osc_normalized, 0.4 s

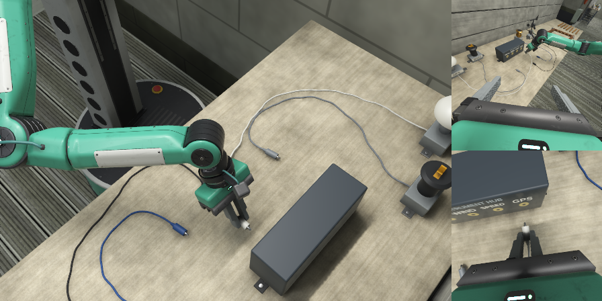R 691 -357 60, 43 -9 -90, -19 -98 1, 14. L 495 134 347, 32 -80 -50, -92 -38 3, 110. Camera 889 -692 932, -30 45 -84, 84 55 -1

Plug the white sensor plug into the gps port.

[0.089, -0.052, -0.015, -0.009, 0.000, 0.013, 1.00, 0.000, -0.001, 0.000, 0.000, 0.000, 0.000, -1.00]
